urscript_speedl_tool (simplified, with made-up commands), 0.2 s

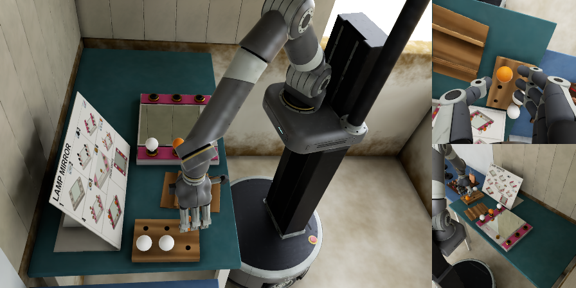R 28 969 611, 0 100 1, 26 0 -97, 49, tips 0 -37 176, 30 35 178, 0 35 178, -30 35 178. Base. Camera 1923, 8 73 68, 99 -11 0

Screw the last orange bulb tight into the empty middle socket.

speedl(in_tool([-0.001, 0.001, 0.007, 0.00, 0.00, 0.00]), a=5)
rq_move(173)
set_thumb([0.000, 0.000, 0.000])
set_index([0.000, 0.000, 0.000])
set_middle([0.000, 0.000, 0.000])
set_ring([0.000, 0.000, 0.000])
set_base([0.000, 0.000, 0.00])
